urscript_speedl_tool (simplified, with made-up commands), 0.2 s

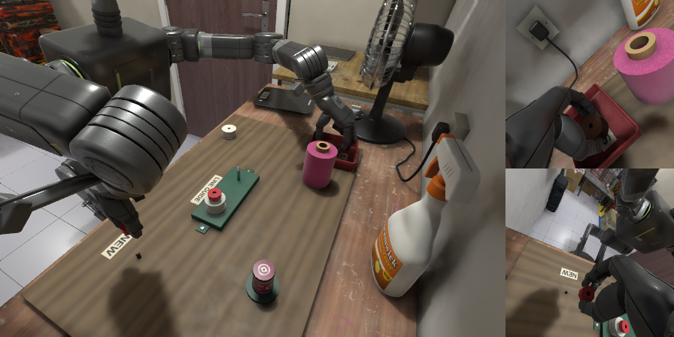R -183 323 246, 0 100 0, -71 0 70, 19, tips 15 29 125, 24 63 125, 6 63 125, -10 43 56, -22 41 51. L 223 412 586, 0 100 0, -83 0 55, 41, tips 15 -17 124, 24 -73 125, 6 -74 125, -10 -42 56, -22 -42 51. Base. Camera 459, 1 65 76, 100 -2 0

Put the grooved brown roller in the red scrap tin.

right: speedl(in_tool([0.000, 0.000, 0.000, 0.00, 0.00, 0.00]), a=5)
right: rq_move(244)
right: set_thumb([0.000, 0.000, 0.000])
right: set_index([0.000, 0.000, 0.000])
right: set_middle([0.000, 0.000, 0.000])
right: set_ring([0.000, 0.000, 0.000])
right: set_little([0.000, 0.000, 0.000])
left: speedl(in_tool([-0.001, 0.004, -0.136, 0.00, 0.00, 0.00]), a=5)
left: rq_move(110)
left: set_thumb([0.000, 0.028, 0.000])
left: set_index([0.000, -0.036, 0.000])
left: set_middle([0.000, -0.032, 0.000])
left: set_ring([0.001, 0.003, 0.021])
left: set_little([0.002, 0.013, 0.013])
set_base([0.000, 0.000, 0.00])
